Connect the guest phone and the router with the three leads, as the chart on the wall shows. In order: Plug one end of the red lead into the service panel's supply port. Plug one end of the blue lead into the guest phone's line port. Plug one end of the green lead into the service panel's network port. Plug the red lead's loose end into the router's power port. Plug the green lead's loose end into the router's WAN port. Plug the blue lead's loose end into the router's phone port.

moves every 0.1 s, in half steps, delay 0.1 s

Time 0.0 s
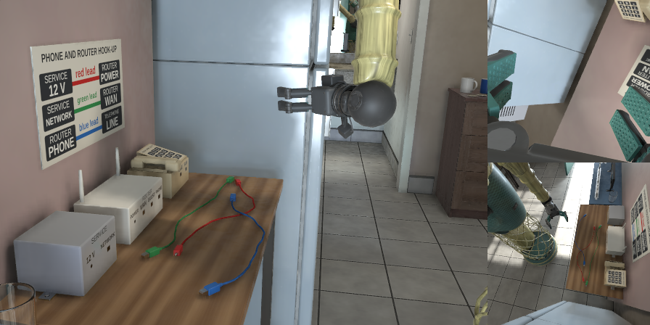C516 R535541532456507589411508455112e575425522

hold
B501500505
B503500518
R498500498 B507500535
B510500550
R496502496 B511501560
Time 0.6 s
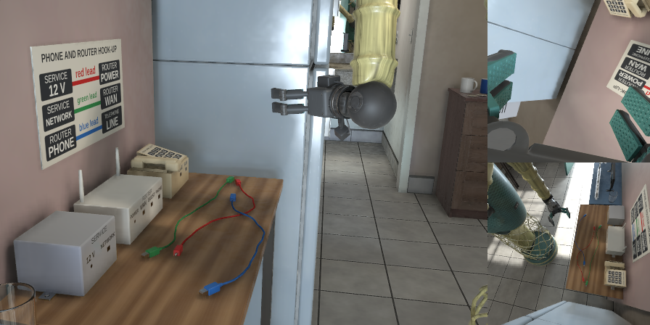C516 R527541519447507585416508447112e568424514

B512501567
R502498496 B513501566
B512501561
B510501552
B508500539
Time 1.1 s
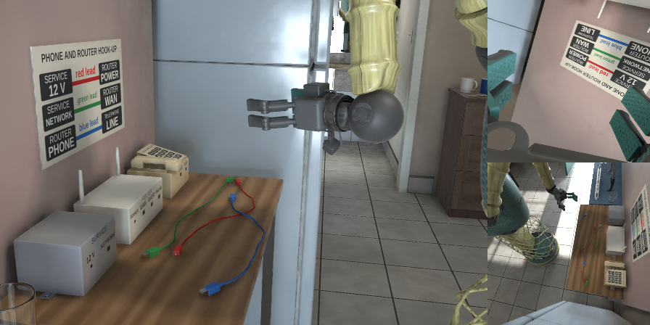C516 R513541485429507571430509429112e555425490

R502498502 B505500521
hold
R501500506
hold
hold
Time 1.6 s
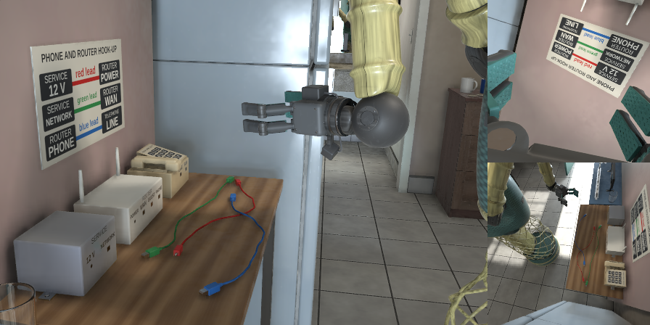C516 R512541480427507568433508427112e553425486

hold
R488510503501490486460
R477522508503478472460
R473526512506466460460
R473526510508458455500
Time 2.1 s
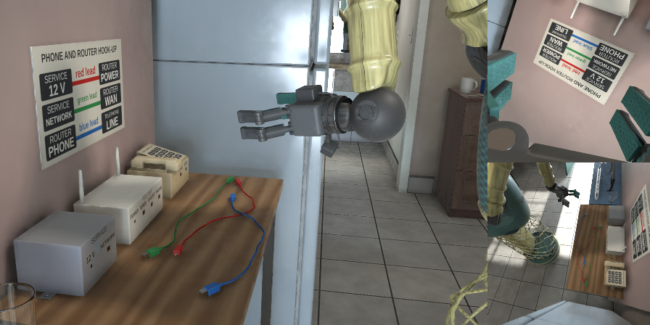C516 R507545482420519557446521418112e552422495

R473522508514454453500
R475522508518452457460
R475522508522450462460
R477524508523450466460e520474564
R477522506527448468471e521476552
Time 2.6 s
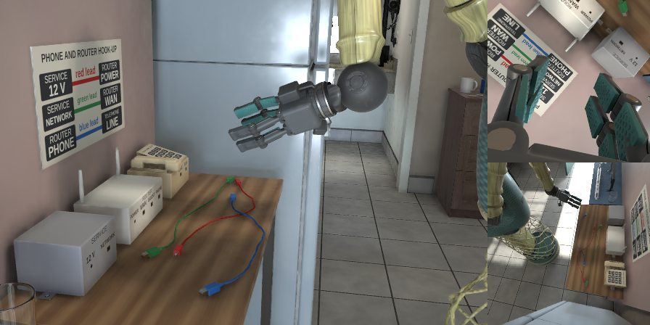C516 R501551484414541529492547412044e554416512

R477520506531446473500e520480548
R477520508532446477500e516484540
R477522510534446479500
R477522508536444481500
R479522508538444483500
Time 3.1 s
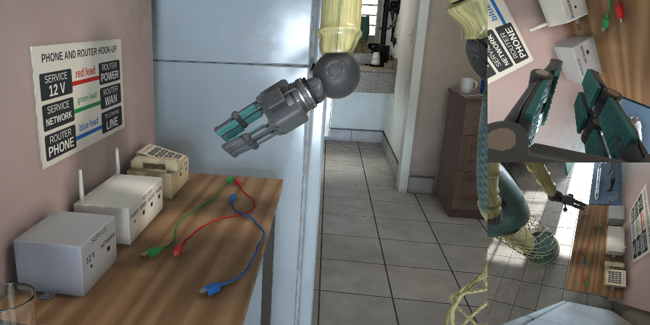C516 R494557486417556502544566439027e559411523

R477520508540442486500e511490507
R477520508539440488500e510492503
R477520508539440490500
R479522510541438490500
R479522510543436490500
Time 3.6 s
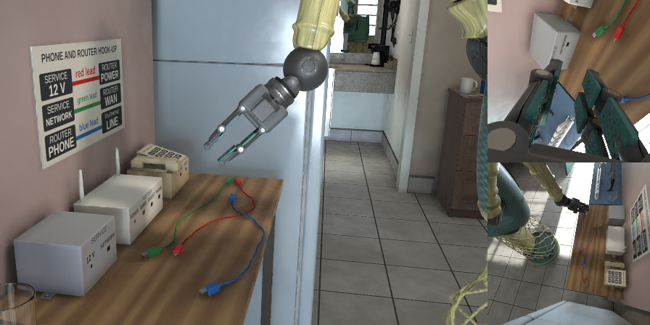C516 R488563488431570481571571506027e561410526

R479522510543434492500
R477522508543432494500
R477522510543430494500
R477522510543428494500
R479522512541428496500
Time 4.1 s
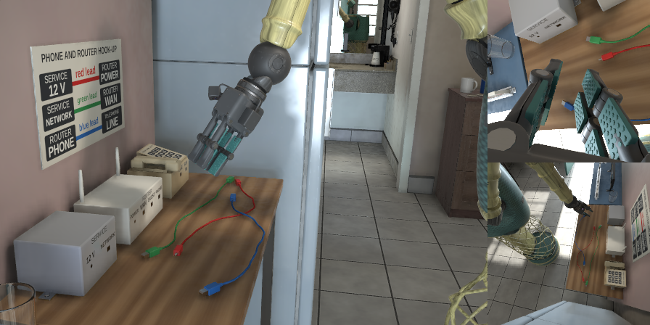C516 R481570490452584474548550572027e557413530

R479524510540428498500
R477524510538426498500
R477524510536424497500
R475526512534426499500e464546565
R473532512532426501500e460556567
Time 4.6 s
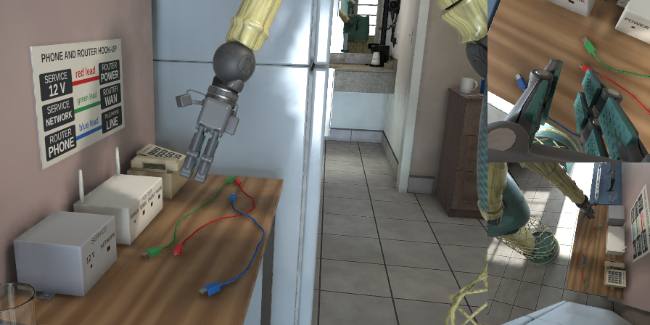C516 R475576493471593478486518597027e548422544

R471540511530426501500
R469546511528426499500
R471548511526424496500
R479550510525424494500
R487550507523426492500
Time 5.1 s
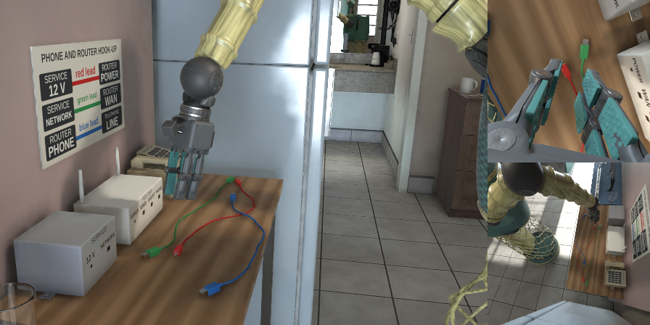C516 R468587496484598486430498572027e538439558

R492546503521432490500e464570517
R494542501519442488500e467562505
R498538502515458487500e470552495
R500534500511472489500
R502520498507486495500
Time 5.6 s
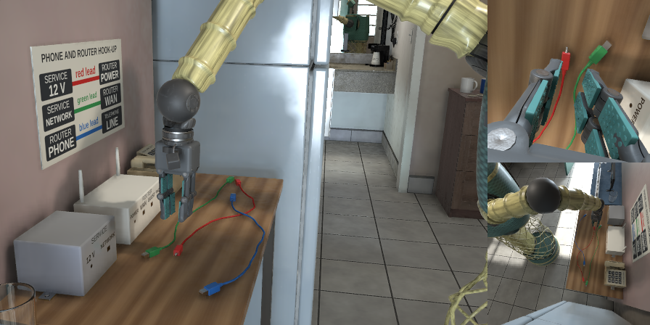C516 R467600497500600499403500524027e527459561

hold
R502498500500500500500
hold
hold
hold
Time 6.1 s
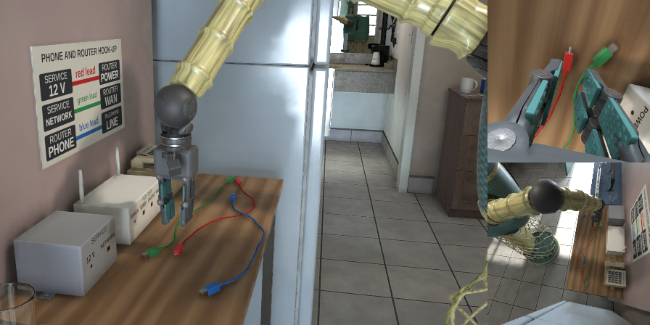C516 R467601497500600500403500522027e527459560

hold
hold
R500500498
hold
hold
hold
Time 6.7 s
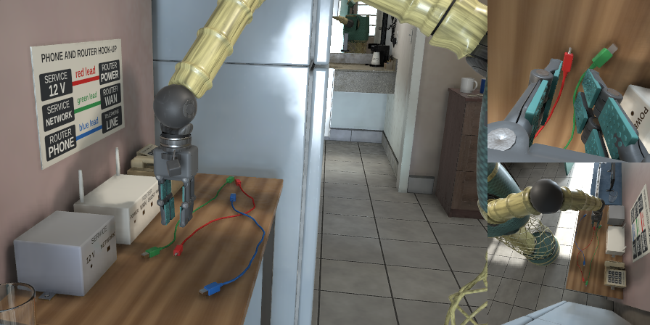C516 R467601497500600500403500523027e527459560

R504522504500494500500
R507546509500488500500
R507560511500488500500
R505556509500488500500
R504546504500492500500e488532501
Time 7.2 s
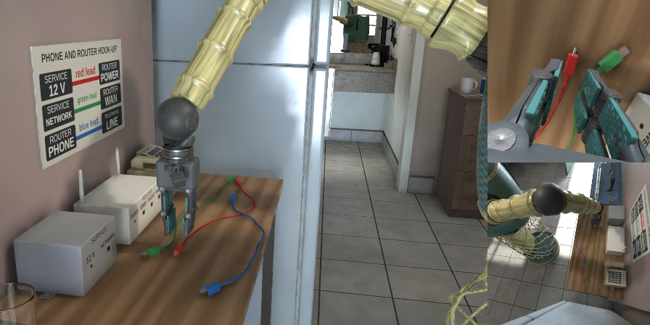C516 R468611499500600500401500515027e524466559

R500532500e490524499
R500518500e494512497
Re498502498
hold
hold
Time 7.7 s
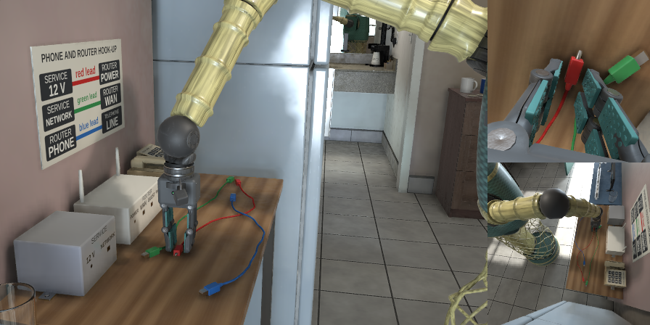C516 R468617499500600500401500513027e523469559

R500500500500500500473
hold
hold
hold
hold
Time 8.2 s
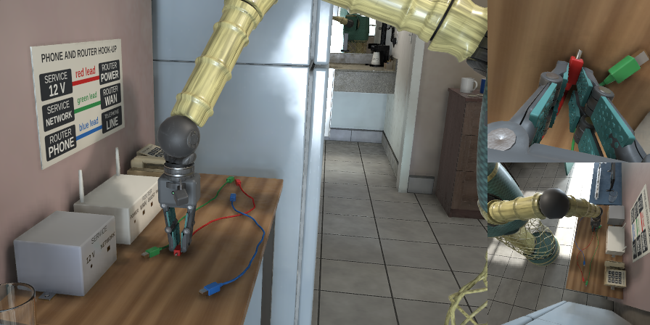C516 R468617499500600500401500513013e522469559

hold
R497474486500500502500
R495450469496504504500
R491452445483518512500
R489472425470534519500e509476495
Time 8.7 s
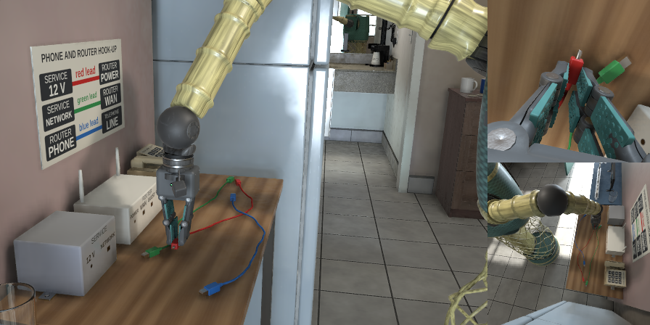C516 R467609493496600495402497519013e524464558

R488486415462542519500e503484486
R486492410459546512500e499486470
R489496407464550503500e492492451
R487496400470552493500
R486500396477554486500
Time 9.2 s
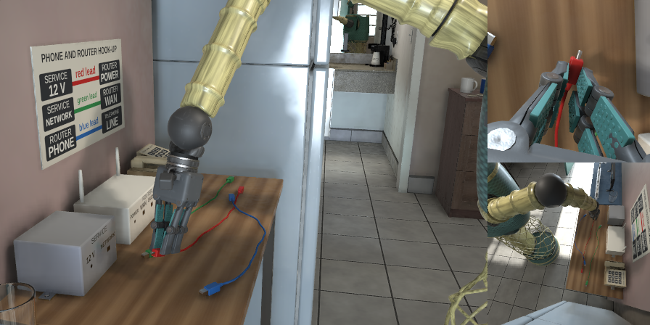C516 R464607471482594471417501555013e524461551

R486500392482556480500
R486500394484556478500
R482498396486556477500
R473498403492554475500e487524418
R467500423498554476500e492524417
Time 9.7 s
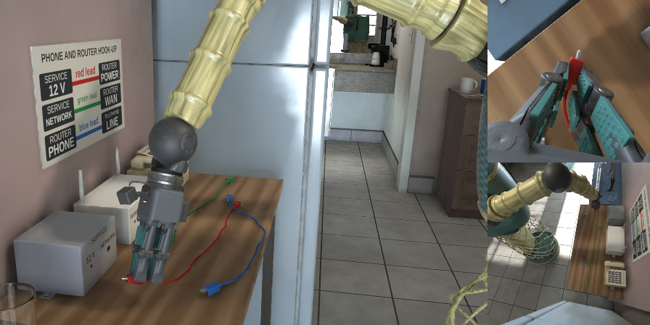C516 R460607443484593467458524587013e520464529

R469500483512552477500e501504426
R478498546524548476500
R487496579534546477500
R492498582536540477500
R482498567528526484500
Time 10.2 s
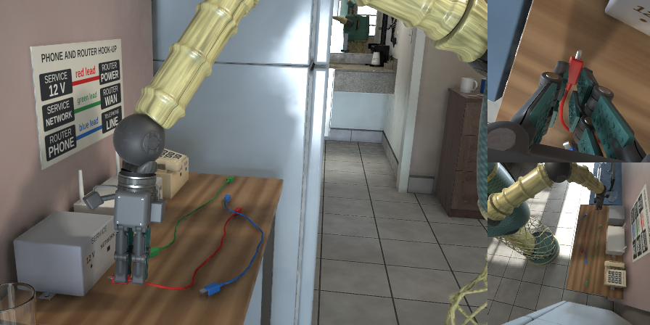C516 R453607450496600493509507599013e521464508

R473500548515512491500
R481502528506504497500
R493500513
hold
hold
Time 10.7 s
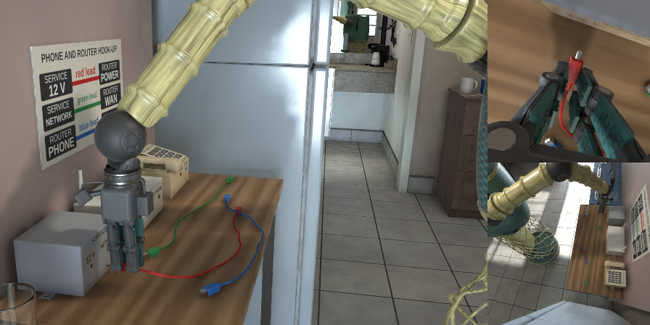C516 R449607456500600500515500599013e520466507

hold
R484502497500500502500
R470502493
R472502493502500502500
R480502500
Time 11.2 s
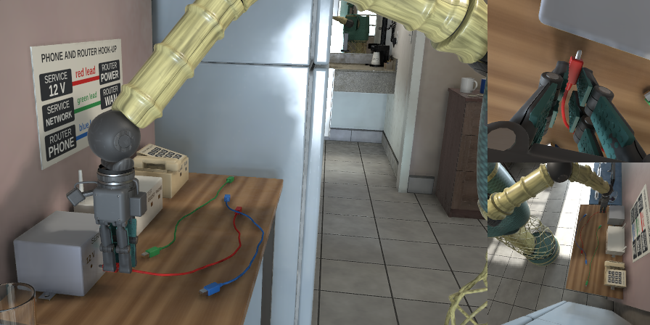C516 R445607455499600500515500599013e520468506

R486500503
R486498503
R486498501
R486500501
R488498501
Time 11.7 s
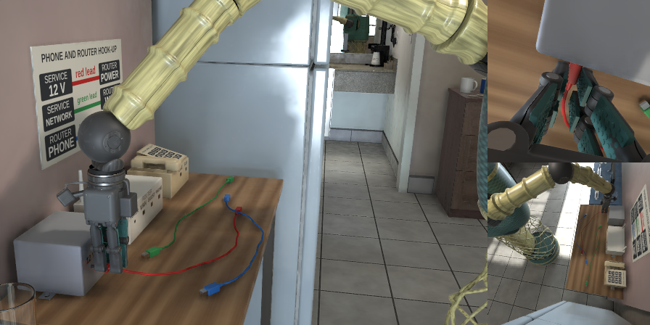C516 R442608456500600501516499599013e519471506

hold
hold
R480500502499498506500e497506506
R471500505
R474500504
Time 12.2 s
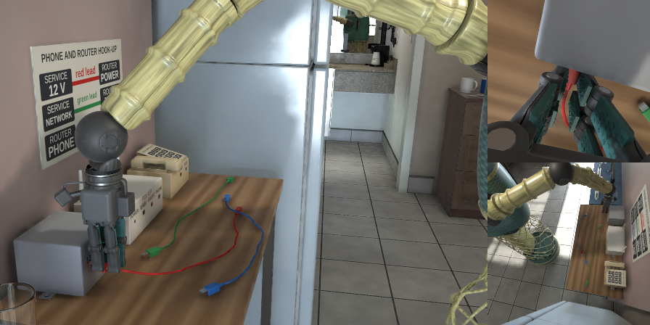C516 R440608456500600501515499599013e518473507

R478500504499500506500
hold
hold
R492500501499498506500
R502500498500498504500
